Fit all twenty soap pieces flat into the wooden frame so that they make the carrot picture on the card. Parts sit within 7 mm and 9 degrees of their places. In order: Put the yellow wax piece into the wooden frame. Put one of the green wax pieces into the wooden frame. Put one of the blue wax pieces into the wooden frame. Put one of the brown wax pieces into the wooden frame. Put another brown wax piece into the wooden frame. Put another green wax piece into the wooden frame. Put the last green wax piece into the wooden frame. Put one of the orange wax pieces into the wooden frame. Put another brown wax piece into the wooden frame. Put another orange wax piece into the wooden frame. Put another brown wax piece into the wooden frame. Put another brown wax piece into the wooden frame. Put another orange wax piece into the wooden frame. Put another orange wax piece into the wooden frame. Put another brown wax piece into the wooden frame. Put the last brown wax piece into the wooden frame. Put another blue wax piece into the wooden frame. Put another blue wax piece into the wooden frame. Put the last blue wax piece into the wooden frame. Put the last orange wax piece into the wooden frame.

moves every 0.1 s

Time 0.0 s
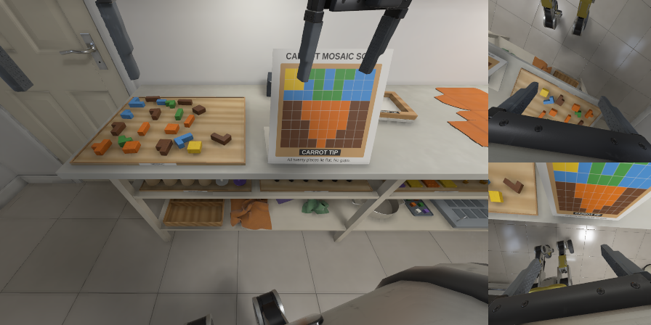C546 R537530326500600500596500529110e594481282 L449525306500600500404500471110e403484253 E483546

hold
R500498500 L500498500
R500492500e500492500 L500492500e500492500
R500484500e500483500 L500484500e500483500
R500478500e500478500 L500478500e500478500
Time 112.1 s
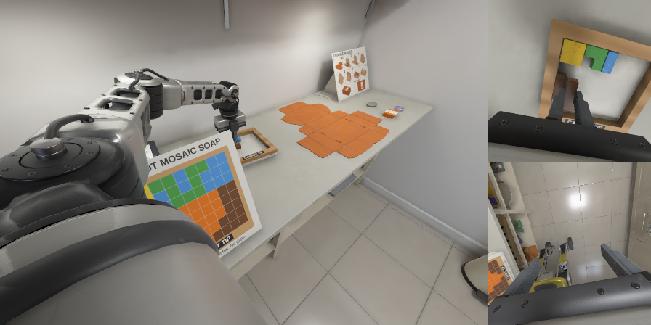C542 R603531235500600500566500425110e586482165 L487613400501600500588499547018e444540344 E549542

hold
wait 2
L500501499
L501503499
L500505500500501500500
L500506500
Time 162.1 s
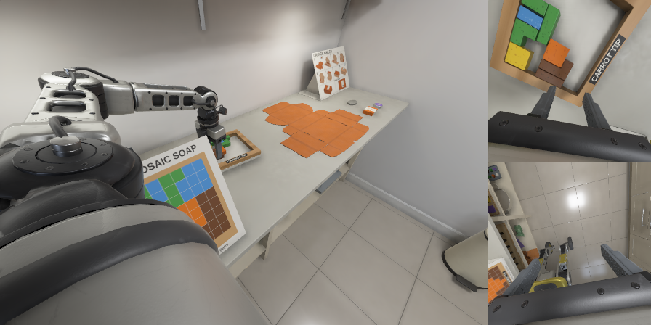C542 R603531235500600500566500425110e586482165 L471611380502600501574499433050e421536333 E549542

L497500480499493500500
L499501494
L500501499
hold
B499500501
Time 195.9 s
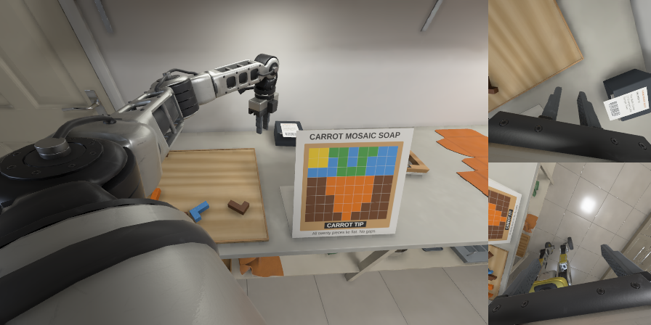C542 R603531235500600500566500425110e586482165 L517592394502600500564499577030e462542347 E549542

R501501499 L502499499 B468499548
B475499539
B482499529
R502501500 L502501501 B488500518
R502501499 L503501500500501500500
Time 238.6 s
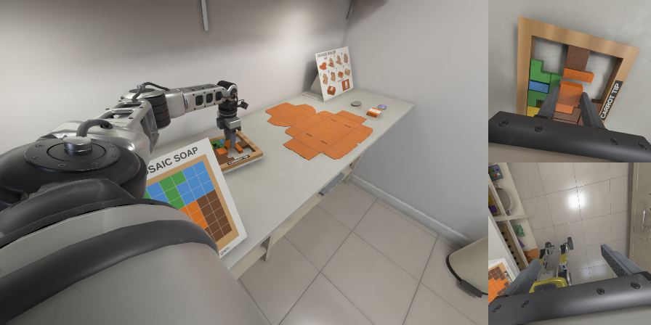C542 R603532235500600500566500425110e586482165 L485613403501600500552500414038e445547343 E549542

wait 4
L499500499
hold
hold
hold
L501501500
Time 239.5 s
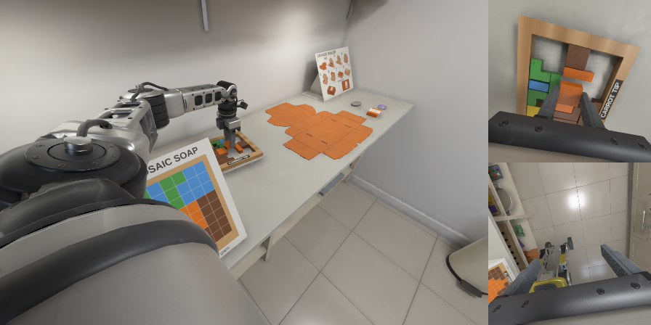C542 R603532235500600500566500425110e586482165 L485613403501600500552500414038e445547343 E549542

L502503500
L501504501
L500503501
L500502500
L500503500
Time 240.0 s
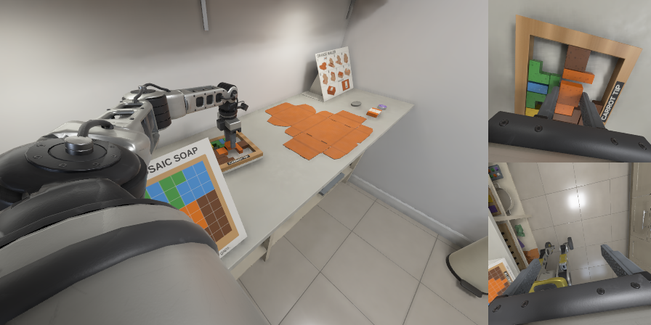C542 R603532235500600500566500425110e586482165 L485615403501600500552500414038e446548343 E549542

L500505500
L500505500
L500505500
L500505500
L500506500
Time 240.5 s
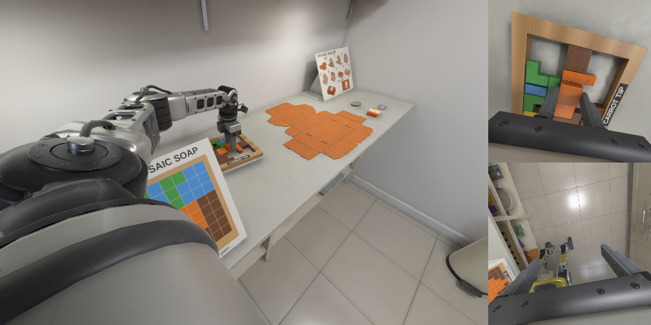C542 R603532235500600500566500425110e586482165 L485618403501600500552500414038e446549343 E549542

hold
hold
hold
L500500500500500500510
L500500500500500500507
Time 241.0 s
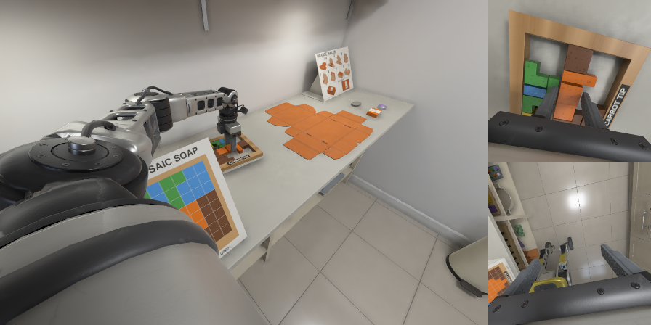C542 R603532235500600500566500425110e586482165 L485619403501600500552500414048e446549343 E549542

hold
hold
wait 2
L500489498500505500485
L500477494500512500500
L498474485501523500500
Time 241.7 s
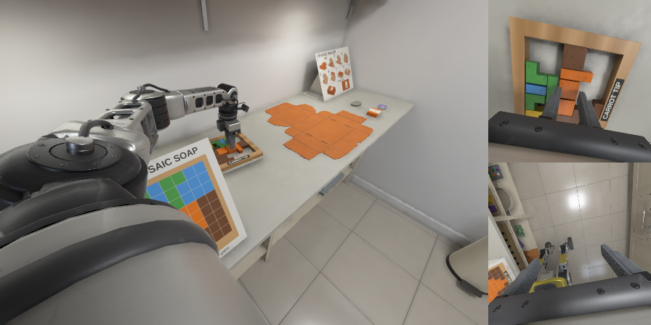C542 R603532235500600500566500425110e586482165 L485614402501600500544500410030e444547343 E549542

L497479477501533500500
L497484474500538501500
L497487475499539501500
L494489478499539500500
L490489480499540500500
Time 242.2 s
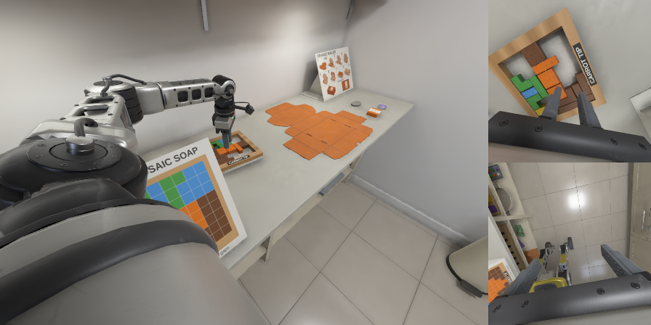C542 R603532235500600500566500425110e586482165 L483605389500600501478501403030e431541339 E549542

L486489483500540500500
L484489485500539500500
L481489487500539501500
L479488488500539501500
L476487490499539500500
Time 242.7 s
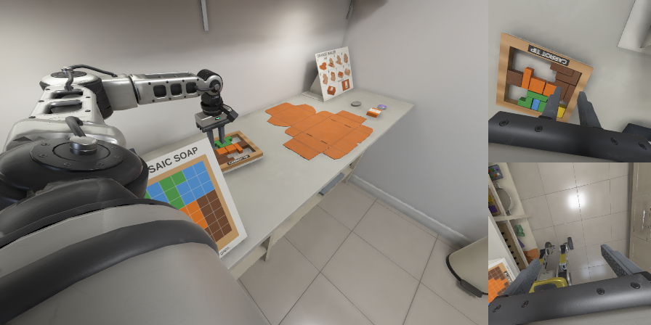C542 R603532235500600500566500425110e586482165 L474599381500600501418501443030e420535332 E549542

L474488491499538500500
L475489492500531500500
L479491494500523501500
L488495497500513501500e493498494
Le497503498
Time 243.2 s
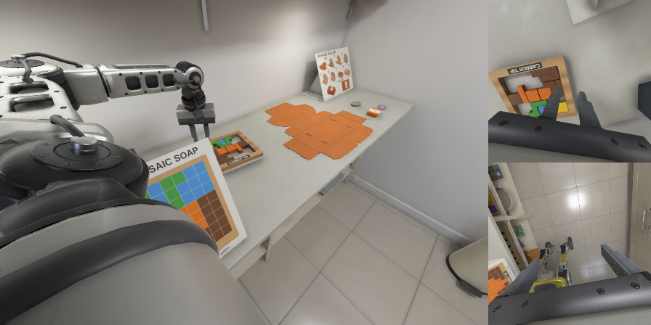C542 R603532235500600500566500425110e586482165 L463593377500600501400500490030e413530326 E549542

hold
L500500500
B499500501
B495500507
B487500518
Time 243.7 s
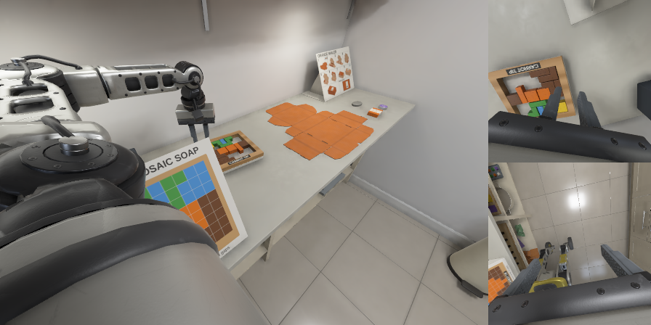C542 R603532235500600500566500425110e586482165 L462593377500600501400500491030e412531325 E549542

B478499532
R498499500 L497499499 B470499545
B462498555
B456498563
L499500499 B452497570
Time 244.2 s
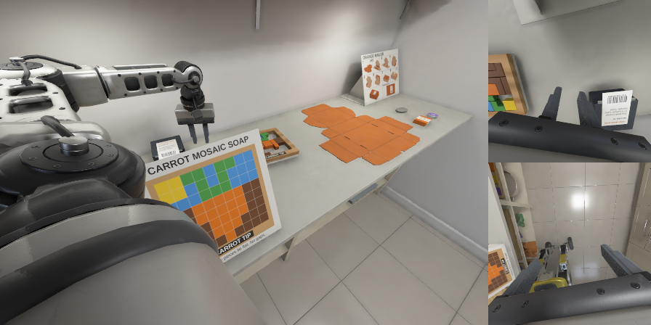C542 R603532235500600500566500425110e586482165 L462593377500600501400500490030e412531325 E549542

B450496574
R500500500 B449496575
B449497574
R500500500 B451497571
B456497566
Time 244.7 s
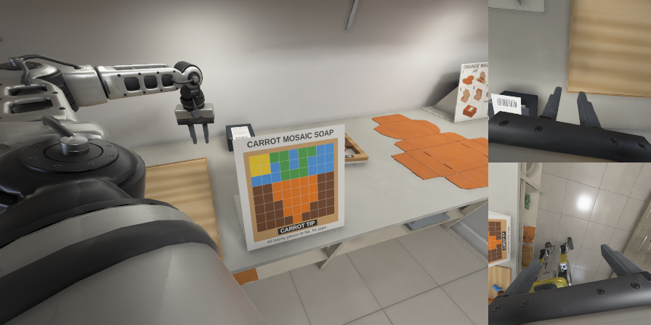C542 R603532235500600500566500425110e586482165 L462593377500600501400500490030e412531325 E549542

B462497558
B468498547
B475499535
R501500499 L501500501 B484500523
L502500501 B494500511
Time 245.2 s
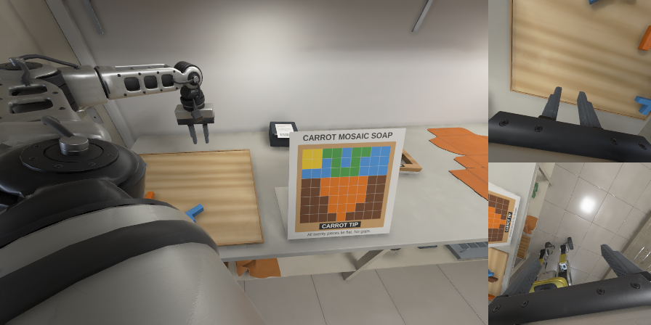C542 R603532235500600500566500425110e587482166 L462593378500600501400501491030e413531326 E549542

R502501500 L503500501499500500500
hold
hold
hold
L500500500
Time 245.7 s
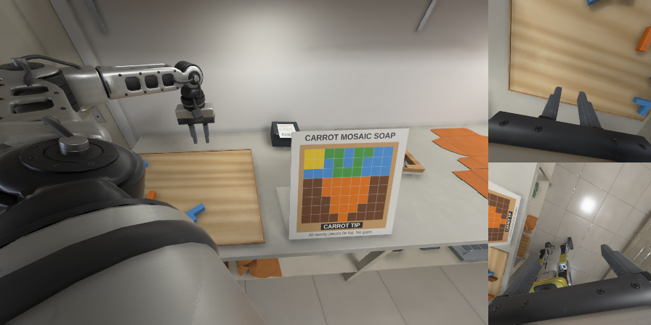C542 R603532235500600500566500425110e586482165 L463593377501600500400501490030e413531326 E549542

hold
hold
hold
L494498487
L488496473
L480493459
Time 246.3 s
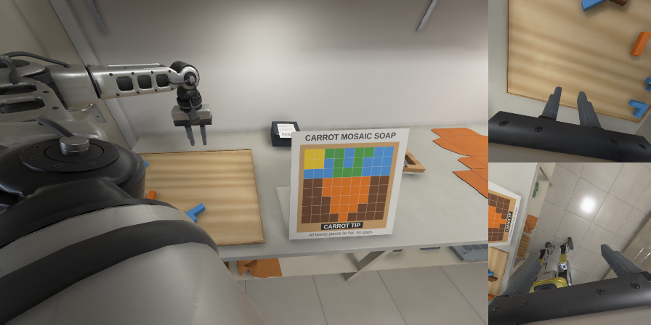C542 R603532235500600500566500425110e586482165 L461593374500600500400500490030e409528321 E549542

L474492451
L469492449e472481449
L464491452e475484444
L457492459e479486440
L452495467e485489441
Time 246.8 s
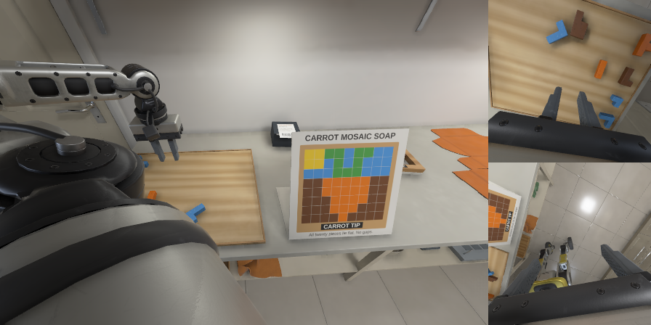C542 R603532235500600500566500425110e586482165 L442588347501600501400501490030e395519293 E549542

L452511475e491494451
L458528481499501500500e495500466
L470544489e497507487
L483552494e498511504
L492548498e499511513
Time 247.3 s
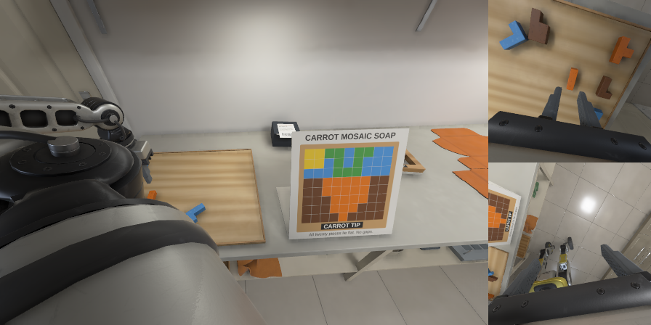C542 R603532235500600500566500425110e586482165 L423605338501600500400501491030e392520280 E549542

L497536499e500509513
L499519499e500505507
L500506500
hold
hold
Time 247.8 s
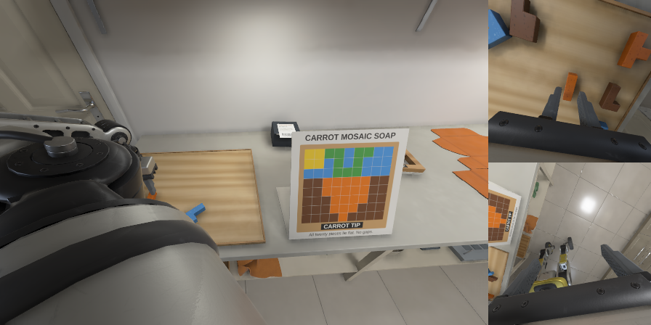C542 R603532235500600500566500425110e586482165 L423615338501600500400501491030e392523284 E549542

hold
hold
hold
L501499500
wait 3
L499509501
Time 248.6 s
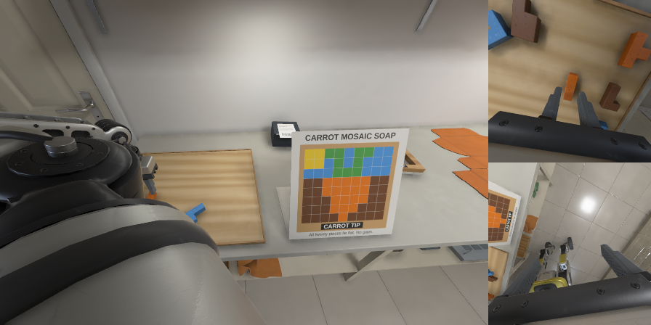C542 R603532235500600500566500425110e586482165 L423615338501600500400501491030e392523284 E549542

L499517501
L500518501
L500515500
hold
L500502500
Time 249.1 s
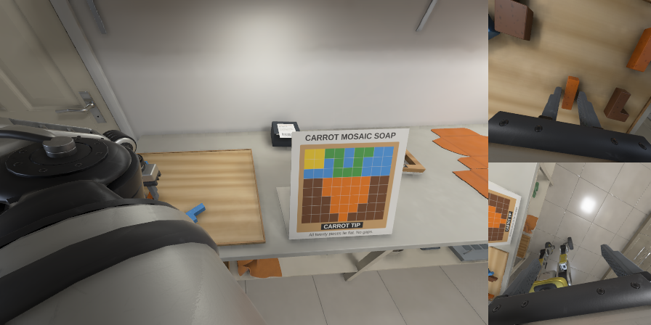C542 R603532235500600500566500425110e586482165 L422622338501600500400501491030e392525288 E549542

L500500500
hold
L500500500500500500470
hold
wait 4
L501485500500498500500e499498492
